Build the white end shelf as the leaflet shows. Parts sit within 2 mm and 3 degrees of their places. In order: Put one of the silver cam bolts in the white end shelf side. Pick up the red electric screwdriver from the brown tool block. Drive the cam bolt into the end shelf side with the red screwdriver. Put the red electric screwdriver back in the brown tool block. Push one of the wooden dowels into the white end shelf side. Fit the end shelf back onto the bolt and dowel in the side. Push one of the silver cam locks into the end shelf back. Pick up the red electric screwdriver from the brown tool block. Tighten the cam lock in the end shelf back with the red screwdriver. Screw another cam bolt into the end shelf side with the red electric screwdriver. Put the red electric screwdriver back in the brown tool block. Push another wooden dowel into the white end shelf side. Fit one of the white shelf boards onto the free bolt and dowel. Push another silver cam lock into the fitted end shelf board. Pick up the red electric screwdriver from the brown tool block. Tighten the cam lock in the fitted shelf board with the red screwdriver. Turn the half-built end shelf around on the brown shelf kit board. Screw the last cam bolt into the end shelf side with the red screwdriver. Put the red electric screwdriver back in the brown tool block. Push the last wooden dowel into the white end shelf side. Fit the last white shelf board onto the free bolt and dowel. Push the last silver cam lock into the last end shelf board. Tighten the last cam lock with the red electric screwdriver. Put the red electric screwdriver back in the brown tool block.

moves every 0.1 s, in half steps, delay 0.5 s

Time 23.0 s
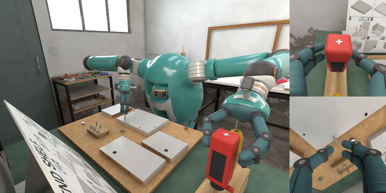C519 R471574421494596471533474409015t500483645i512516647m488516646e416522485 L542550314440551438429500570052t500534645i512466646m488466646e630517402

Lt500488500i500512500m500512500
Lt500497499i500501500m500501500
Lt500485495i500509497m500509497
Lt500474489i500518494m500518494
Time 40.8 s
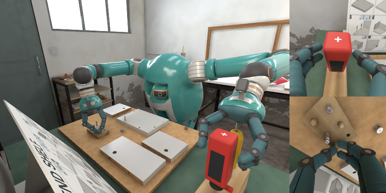C519 R447582392519597483596486526000t500491645i512508647m488505645e423534475 L541550314442551437428503569061t500540645i512461647m488461647e629517401

R498474500 L500428500
R502470500 L500446500
R516466503500506500500 L500472500
R532464506500512500500e502472500
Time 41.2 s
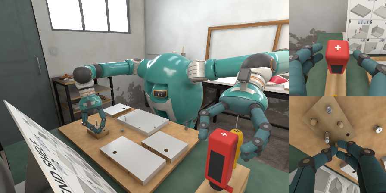C519 R447581392519597483596486526000t500491645i512508647m488503645e423533475 L541541314442551437428503569061t500540645i512461647m488461647e629517401

R557466513500518500500 L500498500
R577472520500522500500
R589482525500524500500
R593490525500524500500
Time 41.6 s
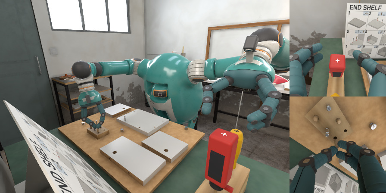C519 R449573392518597482596486523000t500491645i512508648m488503645e423530475 L541529314442551437428503569061t500540645i512461647m488461647e628516400

R595498525500524498500
R595506525500522498500e521490481
R587520523500522500500e525490479
R575532520500522500500
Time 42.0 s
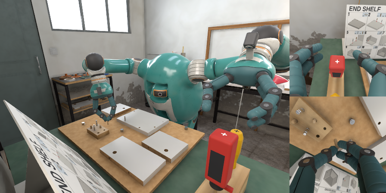C519 R463568396515597479599487510000t500491645i512508648m488503645e424525475 L541529314442551437428503569061t500540645i512461647m488461647e628516400

R551536513500518498500
R526538509502512498500
R510522503
R504508500500502500500
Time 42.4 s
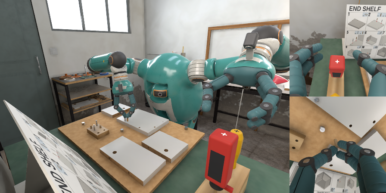C519 R485571401511597476599487491000t500491645i512508648m488503645e428523471 L541529314442551437428503569061t500540645i512461647m488461647e628516400

R500500500t500504499i500493497
hold
R498500500500500498500
R498504498504500494500
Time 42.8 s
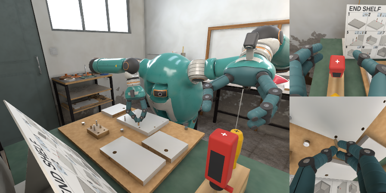C519 R490577403510597476598486483000t500491645i512508648m488503645e431525468 L541529314442551437428503569061t500540645i512461647m488461647e628516400

R498508496506500492500
R500506498504500494500
R500504500
R500504500
